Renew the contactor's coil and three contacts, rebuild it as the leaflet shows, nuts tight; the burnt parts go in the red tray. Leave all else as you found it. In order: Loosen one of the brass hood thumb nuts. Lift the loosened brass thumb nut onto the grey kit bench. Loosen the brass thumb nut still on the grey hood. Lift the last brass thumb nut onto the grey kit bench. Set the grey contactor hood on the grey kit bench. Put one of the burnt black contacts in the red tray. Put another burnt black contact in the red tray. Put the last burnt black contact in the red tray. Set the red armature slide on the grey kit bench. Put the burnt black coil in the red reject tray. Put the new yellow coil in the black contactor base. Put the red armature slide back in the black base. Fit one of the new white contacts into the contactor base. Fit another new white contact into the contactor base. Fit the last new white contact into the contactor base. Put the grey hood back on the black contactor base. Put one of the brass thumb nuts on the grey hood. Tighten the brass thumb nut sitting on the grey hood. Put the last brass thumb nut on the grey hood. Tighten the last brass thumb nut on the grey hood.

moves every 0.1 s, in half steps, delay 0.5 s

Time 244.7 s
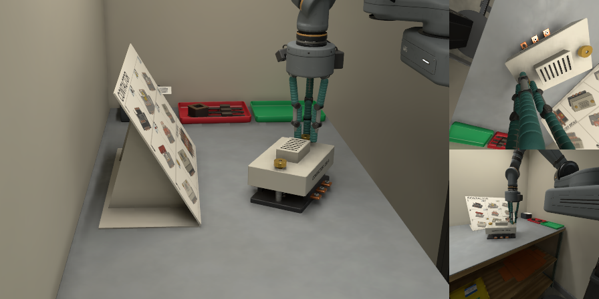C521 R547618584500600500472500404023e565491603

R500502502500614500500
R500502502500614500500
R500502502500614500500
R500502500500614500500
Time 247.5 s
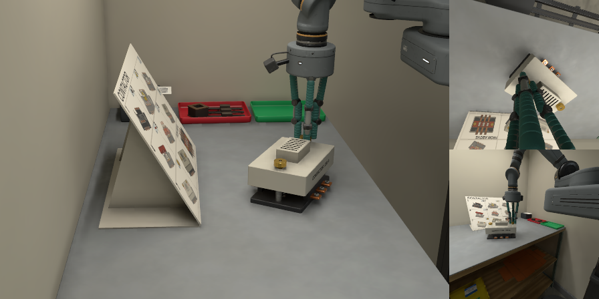C521 R547618584500600500586500449025e565491603

R500500500500382500500
R500500500500380500500
R500500500500380500500
R498500500500380500500
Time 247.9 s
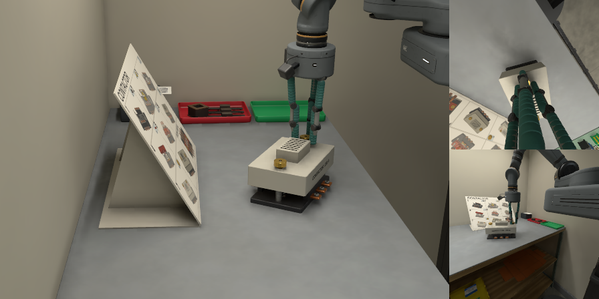C521 R547618584500600500599500515032e565491603

R498500500500380500500
R500500500500380500500
R500500500500380500500
R500500498500380500500e502502504
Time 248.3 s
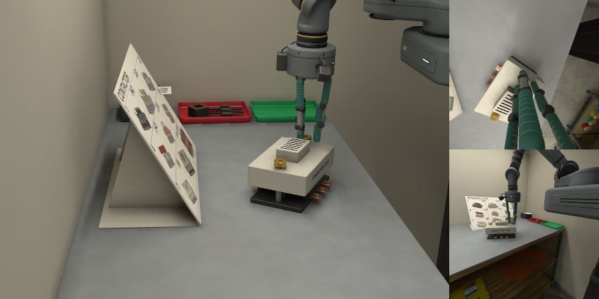C521 R547618584500600500550500587032e565491603

R500500500500382498500
R500500500500380500500
R500500500500380500500
R502500500500380500500
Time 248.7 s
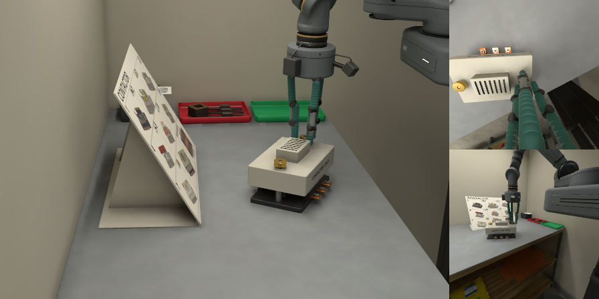C521 R547618584499600500464500593032e565491603

R500500500500382500500
R500500500500380500500
R500500500500380500500
R500500500500380500500
